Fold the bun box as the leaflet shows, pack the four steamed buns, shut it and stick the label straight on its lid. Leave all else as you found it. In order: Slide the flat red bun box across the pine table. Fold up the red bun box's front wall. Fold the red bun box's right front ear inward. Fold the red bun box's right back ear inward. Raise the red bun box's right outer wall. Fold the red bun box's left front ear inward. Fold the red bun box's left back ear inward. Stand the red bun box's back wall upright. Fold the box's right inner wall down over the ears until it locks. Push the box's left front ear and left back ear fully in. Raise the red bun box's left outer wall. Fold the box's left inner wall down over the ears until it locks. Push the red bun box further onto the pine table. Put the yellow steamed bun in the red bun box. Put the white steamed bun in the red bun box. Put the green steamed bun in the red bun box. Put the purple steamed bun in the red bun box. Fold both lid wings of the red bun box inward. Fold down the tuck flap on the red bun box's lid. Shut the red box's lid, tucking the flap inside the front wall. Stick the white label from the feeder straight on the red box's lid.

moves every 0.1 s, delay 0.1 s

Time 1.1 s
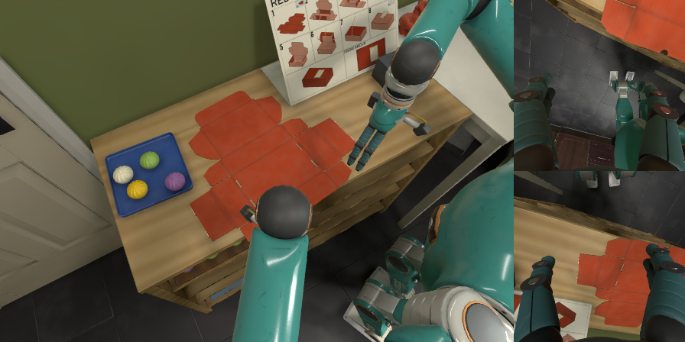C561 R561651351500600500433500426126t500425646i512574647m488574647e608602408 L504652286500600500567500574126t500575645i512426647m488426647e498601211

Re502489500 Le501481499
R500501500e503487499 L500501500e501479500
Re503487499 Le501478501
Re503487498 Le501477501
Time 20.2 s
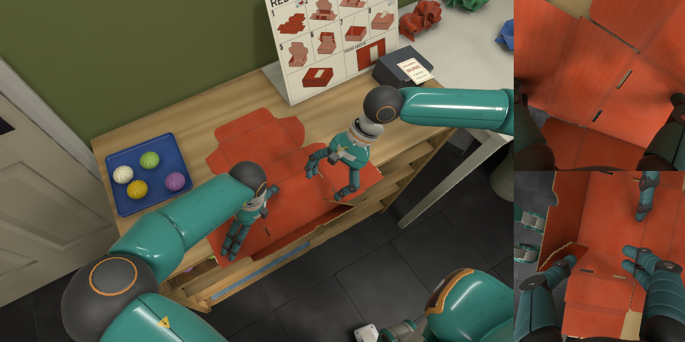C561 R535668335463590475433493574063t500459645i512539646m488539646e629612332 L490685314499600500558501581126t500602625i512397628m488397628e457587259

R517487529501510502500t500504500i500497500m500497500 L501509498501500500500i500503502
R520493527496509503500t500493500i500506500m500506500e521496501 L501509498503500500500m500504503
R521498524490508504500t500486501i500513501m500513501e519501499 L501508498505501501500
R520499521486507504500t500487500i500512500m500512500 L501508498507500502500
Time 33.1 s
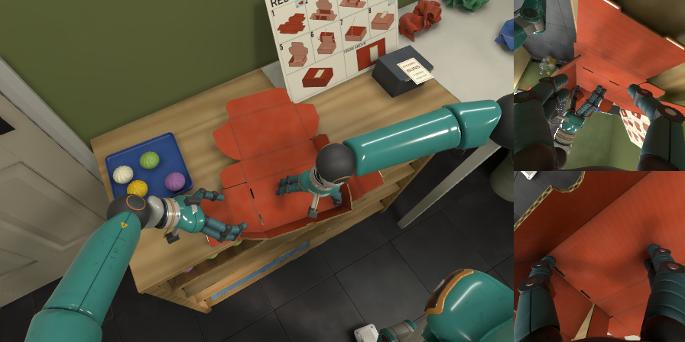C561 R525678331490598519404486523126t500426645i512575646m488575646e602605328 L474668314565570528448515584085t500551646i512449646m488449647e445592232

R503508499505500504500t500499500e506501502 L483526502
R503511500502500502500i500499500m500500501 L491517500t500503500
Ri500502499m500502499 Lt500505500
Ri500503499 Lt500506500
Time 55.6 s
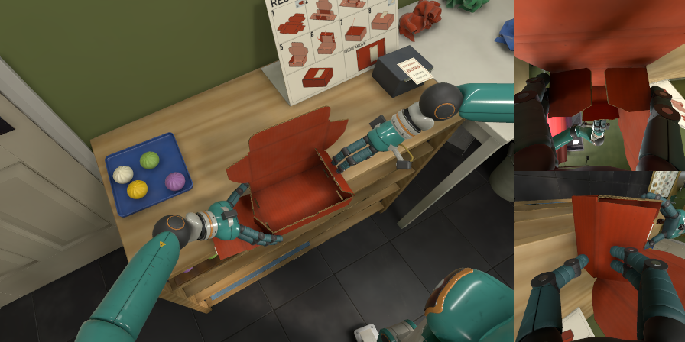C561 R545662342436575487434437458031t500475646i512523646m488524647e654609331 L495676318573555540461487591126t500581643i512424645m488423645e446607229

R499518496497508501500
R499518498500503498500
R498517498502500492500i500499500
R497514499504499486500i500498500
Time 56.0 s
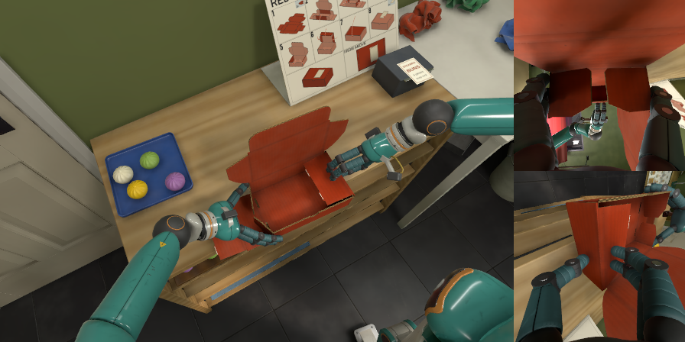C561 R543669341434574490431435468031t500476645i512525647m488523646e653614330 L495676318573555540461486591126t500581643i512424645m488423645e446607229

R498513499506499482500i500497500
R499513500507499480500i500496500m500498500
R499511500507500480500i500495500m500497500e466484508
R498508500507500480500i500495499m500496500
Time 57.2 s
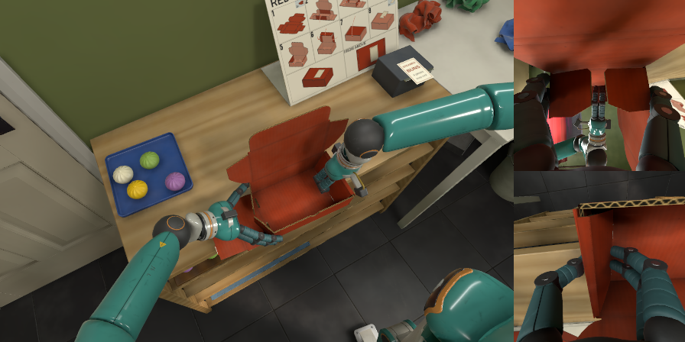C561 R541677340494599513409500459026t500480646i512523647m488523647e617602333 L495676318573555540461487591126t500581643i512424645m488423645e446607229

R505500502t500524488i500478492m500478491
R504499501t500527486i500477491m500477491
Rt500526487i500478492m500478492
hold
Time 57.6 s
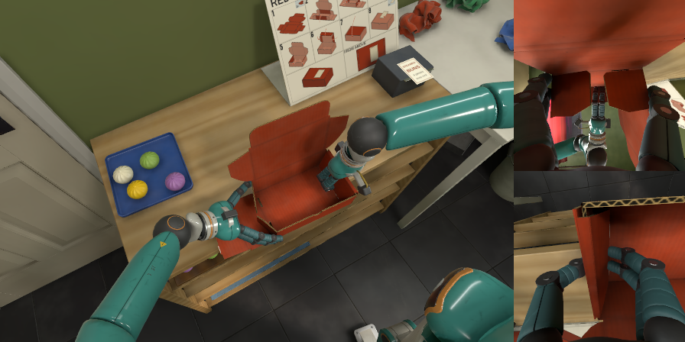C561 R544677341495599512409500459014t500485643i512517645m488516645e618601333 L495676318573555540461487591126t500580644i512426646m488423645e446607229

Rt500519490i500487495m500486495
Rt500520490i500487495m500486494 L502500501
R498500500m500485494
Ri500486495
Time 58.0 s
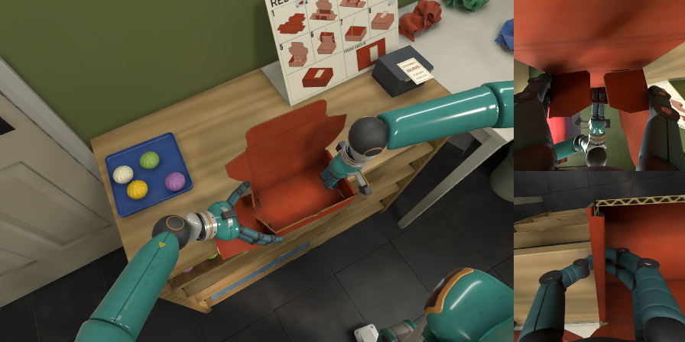C561 R544677341495599513409501459004t500490642i512511644m488510644e619601333 L495676318573555540461486591126t500580643i512425646m488422645e446607229

R498500499500499501500 L502500500
R497499500500495501500 L504500495500497500500
R496499502500492500500 L506499491500493500500
R497499502 L506499493500494500500
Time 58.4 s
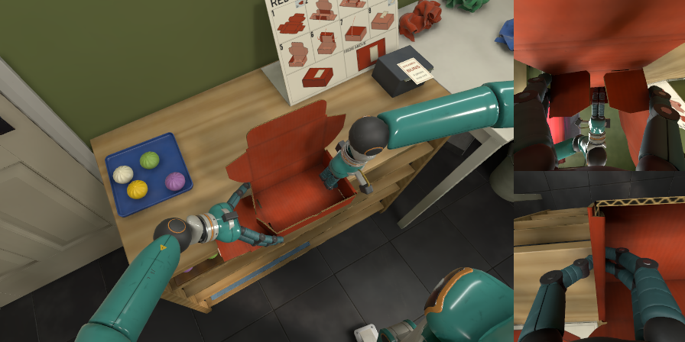C561 R544677341494599512411500455004t500490643i512510644m488510644e619601333 L496676317572555542458486590126t500580643i512425646m488422645e445606228

hold
hold
hold
Rt500516492i500489495m500489495
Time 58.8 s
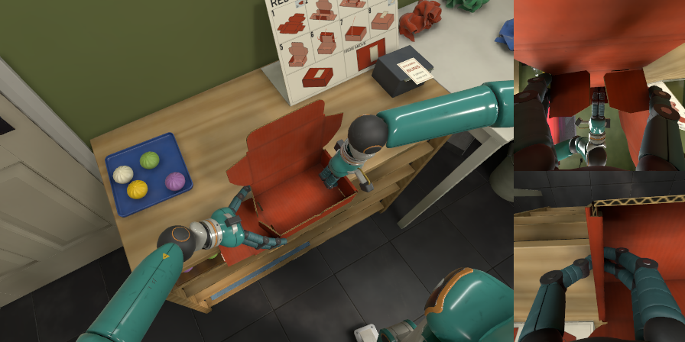C561 R543677342494599512412501452004t500490643i512510644m488510644e619601333 L496676316570556545454486588126t500580643i512425646m488422645e445605225

Rt500506498i500496499m500496499
Rt500499500i500501500m500501500
Rt500498500i500502500m500502500
Rt500498500i500503500m500503500
Rt500498499i500504500m500504500
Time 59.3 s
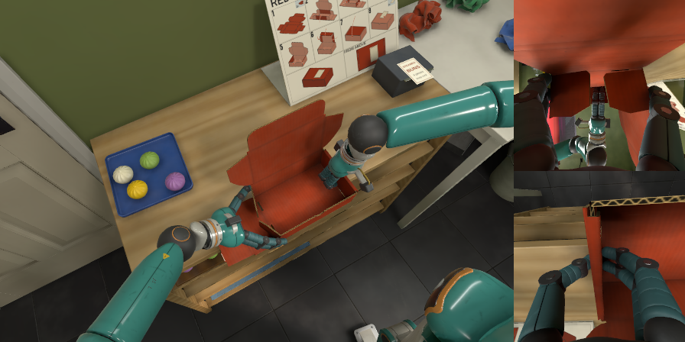C561 R543677342494599512412501452009t500486644i512512645m488512645e619601333 L497676316570555545454486588126t500580643i512425646m488422645e445605225

hold
hold
R499497500
R500480500
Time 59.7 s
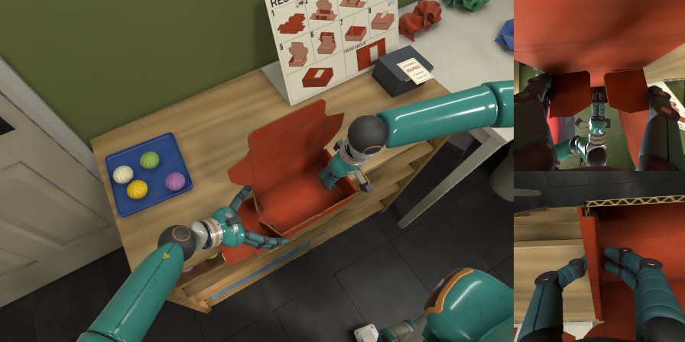C561 R543677342494599512412500452015t500483643i512515645m488515645e618601333 L497676316570555545454486588126t500580643i512425646m488422645e445605225

R500464500500500501500e506477504
R502468502497499504500t500502499
R505482503494499507500t500502499
R507489505492499509500
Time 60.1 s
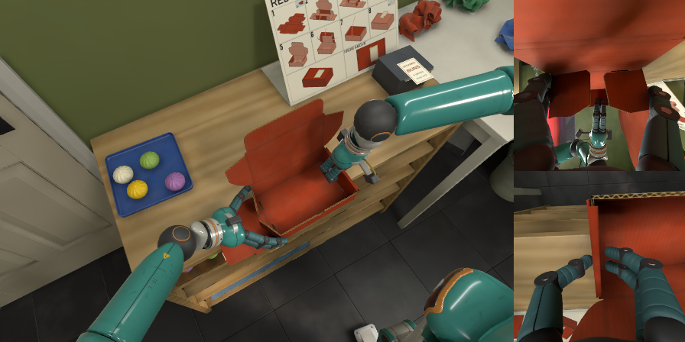C561 R543666342491599511412497452015t500483643i512516645m488515645e621595335 L497676316570555545455486588126t500580643i512426646m488422645e445605225

R507490505493499509500t500499500i500501500m500502500 L500500500
R509491505496499505500t500496502i500503501m500503501
R510492505t500495502i500504501m500504501
R507499503t500496502i500504501m500503501
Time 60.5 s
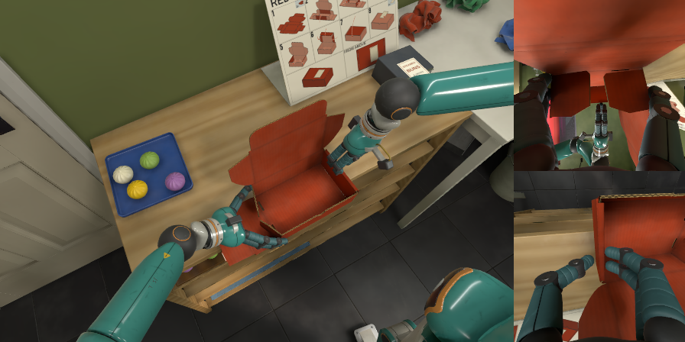C561 R546661344480598501414483451016t500483643i512516645m488517645e631595335 L497676316570555545455486588126t500580643i512426646m488422645e445605225

R503506501t500497501i500503501m500503501
R501510500t500498501
R500510500
R500509500
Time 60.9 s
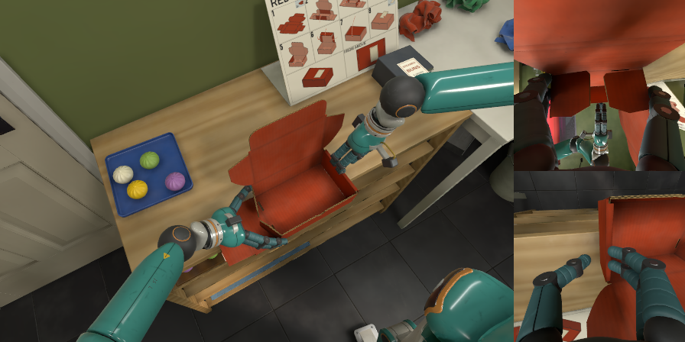C561 R548663345480598501414483451024t500479645i512520646m488520646e632596335 L497676316570555545455487588126t500580643i512426646m488422645e445605225

R500511500i500501501
R501515500
R502517500i500502503
R503516500i500503504
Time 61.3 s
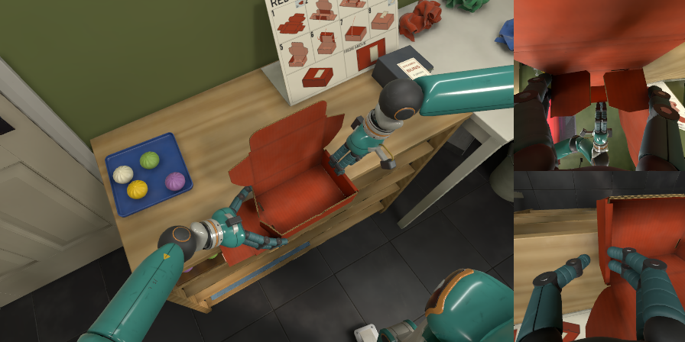C561 R547664344479598501415482451025t500478645i512519644m488521646e632597335 L497676315570555545454487588126t500580644i512426646m488423645e445605225

R503515500500500498500
Ri500504505
hold
R504513500i500505506 Lm500501500
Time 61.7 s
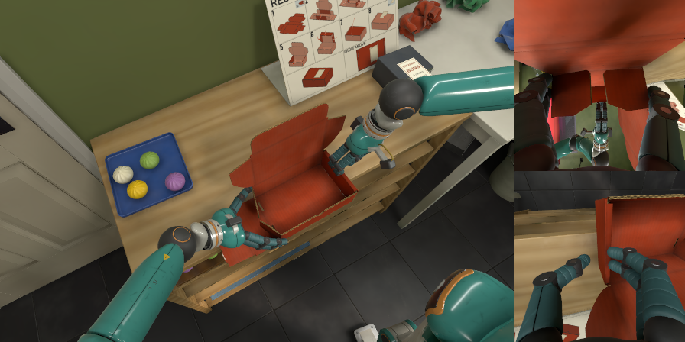C561 R547664344478597500415480451025t500478645i512519644m488521646e633598335 L497676315570555545454487588126t500579644i512426646m488423645e445605225

R504504500 Lt500499500
R502494500t500495500i500511506m500506500 Lt500501500i500499500m500499500
R497491498t500486500i500521504m500514500
R491489496501500498500t500479500i500528500m500521500
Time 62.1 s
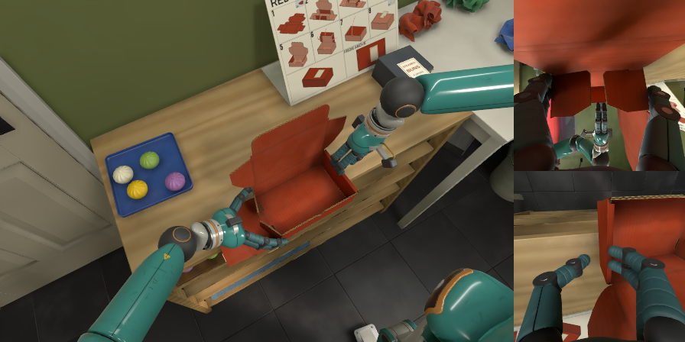C561 R548663344479598499415482451028t500477645i512523648m488522646e633597335 L497677315570555545454487588126t500579644i512425646m488422645e444605225

R485490492500500498500t500475500i500524497m500525500
R478493488498500498500t500474500i500522497m500527500e476494499 Lm500501500
R471495485t500472500i500522498m500524500e469496497
R467496483498499498500t500487501i500500499m500506500e465498495
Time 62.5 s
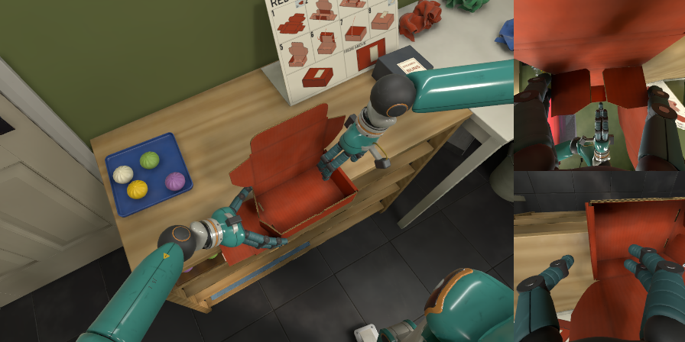C561 R540659340482598498414483452092t500445646i512556648m488553647e622594335 L497676316570555545455486588126t500580644i512425646m488422645e445605225

R463497481498499499500t500497499i500501499m500504499e462500493
R462500480498500499500t500494499i500508499m500510499e460501491
R460502479t500492500i500513500m500512500e459503489 Lt500499500
R458507478499500500500i500512499m500511500e458505485
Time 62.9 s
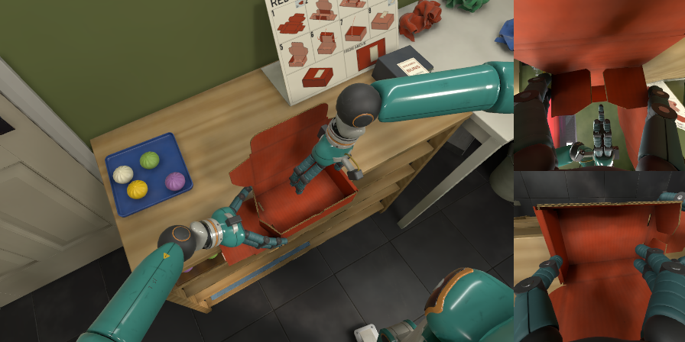C561 R524658331484599495414484451115t500433646i512565647m488565647e605594330 L497676316570555545455486588126t500581644i512425646m488422645e445605225

R460519479t500494500i500506500m500506500
R464528482
R479534488i500501500
R494530496
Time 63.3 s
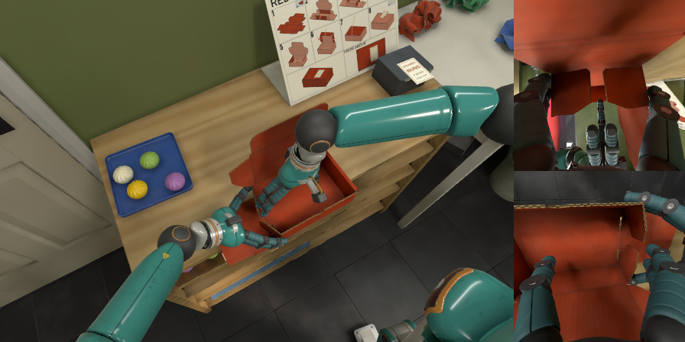C561 R510665323484599494414484451126t500425646i512574647m488574647e592599324 L497676316570555545455486588126t500580643i512425646m488422645e445605225

R510520505
R520510511
R519506510
R511507505 Lt500499500i500499499
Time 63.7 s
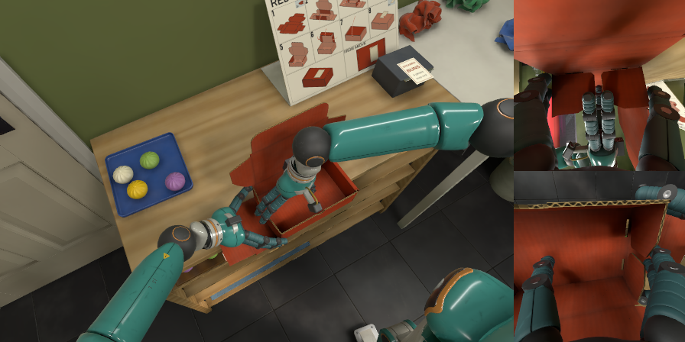C561 R512674324484599495414483452126t500424646i512575646m488574646e594604324 L497676316570555545455486588126t500580643i512425646m488422645e445605225

R504510502 Lt500498501m500501501
R501511500 Lt500498501i500500499m500502501
R501511500t500501500i500499501 Lt500498501
Rt500502500
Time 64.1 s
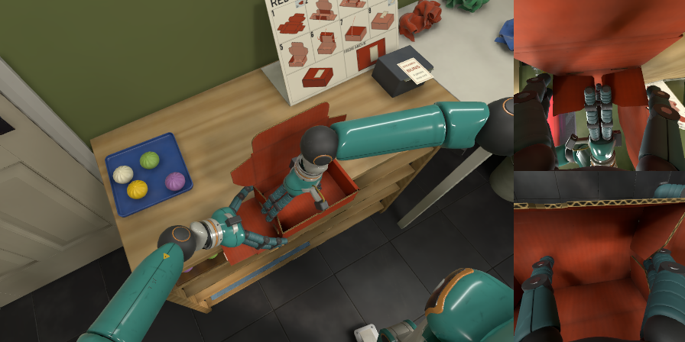C561 R514676325485599496414484451126t500423645i512575646m488574647e596605324 L497676315570555545455486588126t500578644i512425645m488423646e445605225

Rt500503501 Li500500501
Rt500504501i500498501 Lt500498501
hold
hold
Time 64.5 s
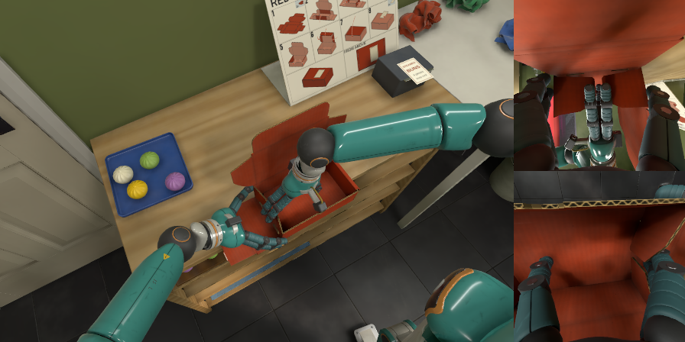C561 R514676325486599496414486451126t500423644i512575647m488574646e595605324 L497676315570555545454486588126t500578644i512424646m488424646e445605225

Rt500504502 L501499501t500497501
Rt500505502 L501498501
hold
Rt500505503i500499500
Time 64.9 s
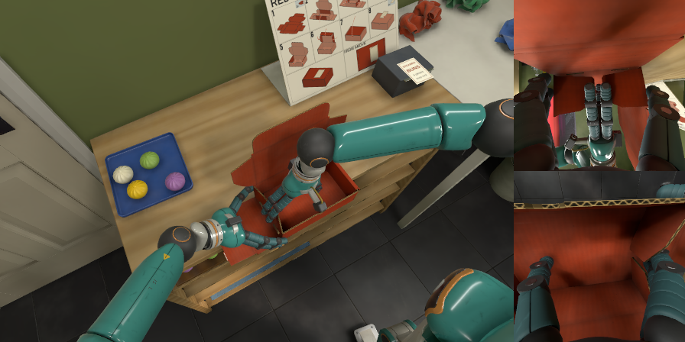C561 R514677326487599497414487451126t500424644i512574647m488574647e595605324 L497676315570555545454487588126t500577644i512425646m488424646e445605225

hold
Rt500505503 Lt500497501
Lt500503497i500494496m500494496
R501510501t500505502i500501500 Lt500508494i500491494m500490493
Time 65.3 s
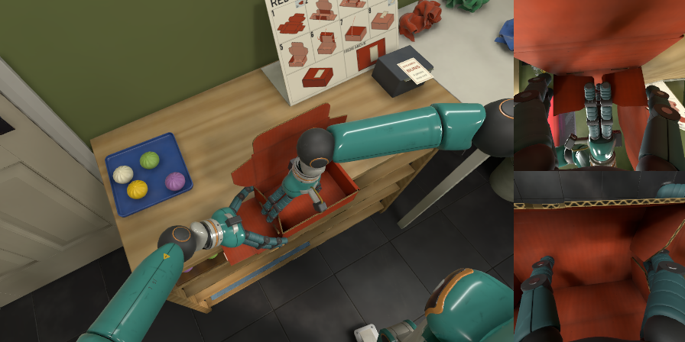C561 R514676326487599497414487451126t500424646i512573647m488574647e595605324 L497676316570555545454487588126t500577644i512425646m488424646e445605225

R501511501t500505502 L497499498t500509494m500491495
Rt500506502 L485499493m500496497
R502511501 L476498489500501501500t500501500i500499499m500501500
Ri500499500 L477497488501501503500m500501500
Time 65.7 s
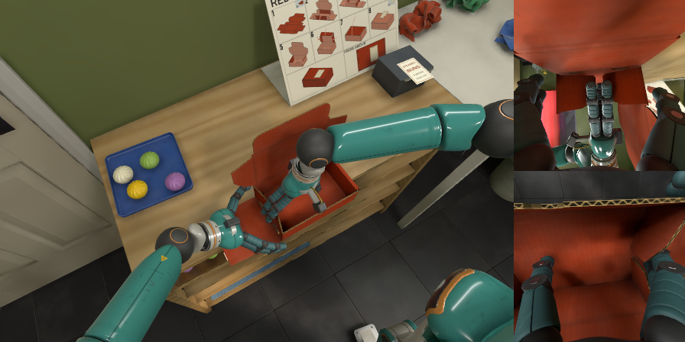C561 R514677326487599497414487451126t500424645i512575647m488574646e594605323 L495675314570555545455486588126t500586638i512417641m488415640e444604223

L484496489503503506500t500496503i500502502m500503502e496485490
Rt500507502 L489495488505505511500m500502502
Ri500499500 L492494488506506515500t500496503i500504503m500503503
L495494488506506516500t500500501i500502501m500500501
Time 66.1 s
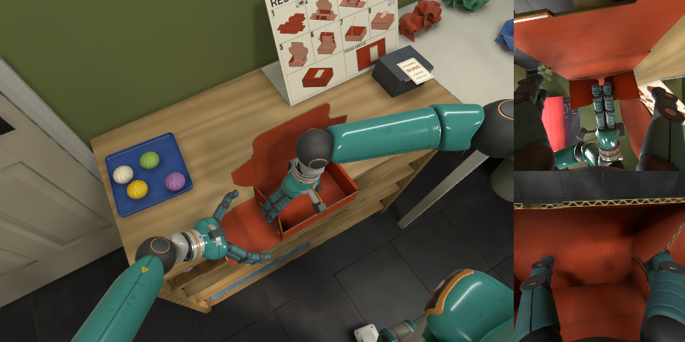C561 R514677326488599497414488451126t500424645i512574646m488574646e594605324 L486674307565562544462476589126t500583641i512418642m488418642e442596217

L496494488507507516500t500492504i500508504m500507503
Rt500507503 L497495489507507516500t500495503i500505503m500506503
L498496489507506515500t500493503i500506503m500508504
L498497488507506515500t500501499i500502501m500501500
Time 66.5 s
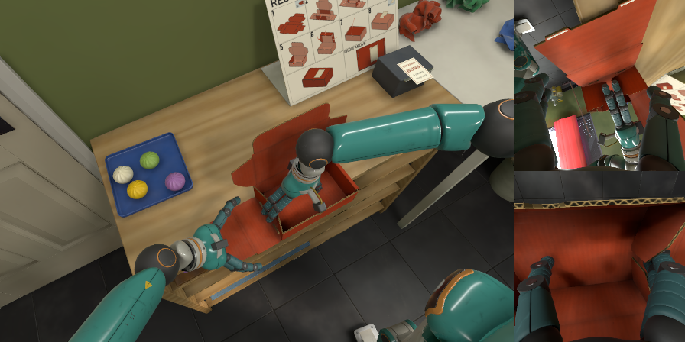C561 R514677326488599497414488451126t500424645i512574646m488574646e594605324 L485672302555571544477462590126t500577644i512423645m488423645e442590213

L497498488507506516500t500498501i500506501m500505501
L496498488508506516500t500498500m500505500
Rt500508503 L496500488508506515500t500492501i500505500m500507501
L496502488508506515500t500494500i500504499m500505500
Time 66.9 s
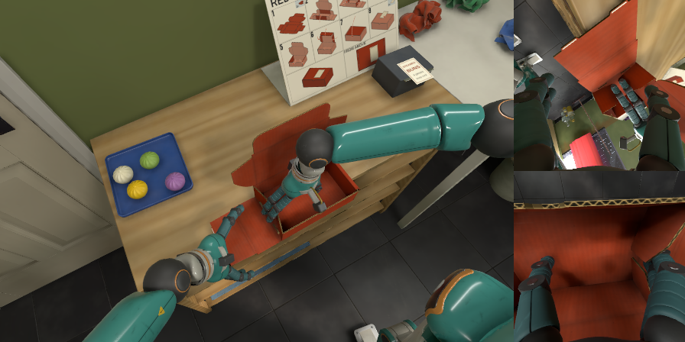C561 R514677326488599497414488451126t500424645i512574646m488574646e594605324 L484671297541578548495449586126t500575645i512429647m488429646e443582209

L496504488507506515500t500495500i500504500m500505500
L497505488507506516500t500496500i500505500m500505500e500501485
Re508505503 L496506488508506516500i500505500m500505500
L495507489508506517500t500497500i500505500m500505500
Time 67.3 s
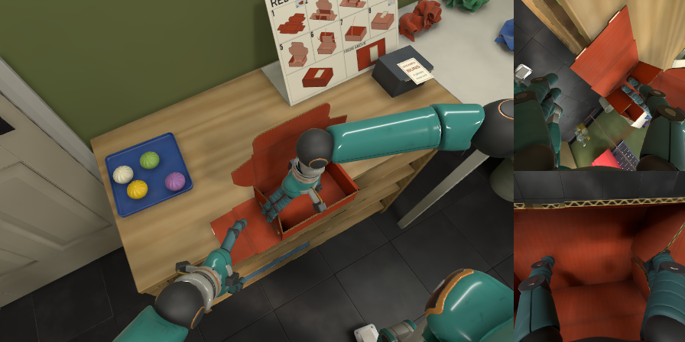C561 R514677326488599497414488451126t500424645i512574646m488574646e594605324 L482672291527580554515441580115t500567645i512435647m488436647e443580204

L496507490507506517500t500492500i500505500m500505500
L497510490507506516500t500497500i500505500m500505500
L497509491507507515500t500493500i500505500m500505500
L498507493505506512500t500493500i500505500m500505500e500513489
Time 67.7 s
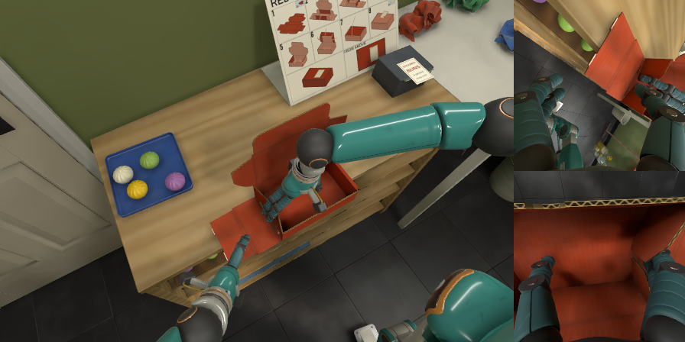C561 R515677326488599497414488451126t500425645i512574646m488574647e594604324 L481675286513579560536440571102t500561646i512441647m488442647e443583199

Rt500508504i500500501 L499506496504504509500t500498500i500505500m500504500e501520486
L499506496503503508500t500499500m500503500e502525481
L499505497503503508500t500496500i500504500m500504500e503527478
Rt500508503 L500508495504504508500t500497500i500505500m500505500e507535473
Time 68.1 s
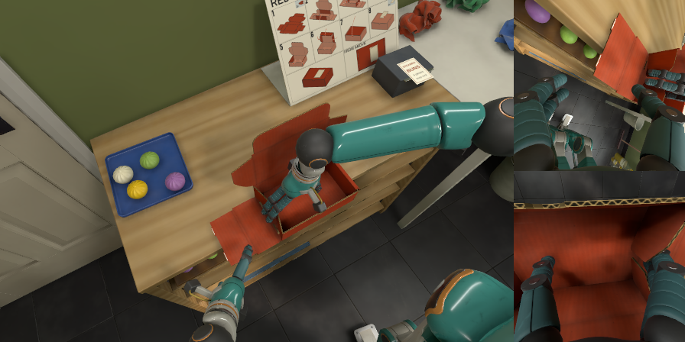C561 R514677326488599497413488451126t500425646i512575647m488574647e594604324 L480678283505576564550442565093t500557646i512447647m488447646e444590193

L500510495505505510500t500496500e512545466
Ri500499500 L498510494505504511500t500495500i500505500m500505500e519552459
L497513493505504511500t500490500i500505500m500505500e530560454
Ri500499500 L497516492505504512500t500490500i500507500m500507500e543566452
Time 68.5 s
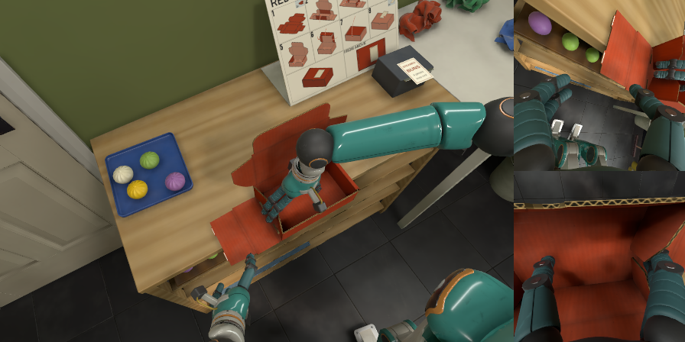C561 R514677326488599497413488451126t500425646i512574647m488574647e594604324 L479681280498573569562447558083t500552646i512452647m488452646e449608179

Rt500508502 L497517494504503510500t500491500e544557462
L497517497503502507500t500493500i500507500m500507500e536540477
L497517506t500494500i500511500m500511500e525531494
L497518516t500498500i500502500m500502500e516529507
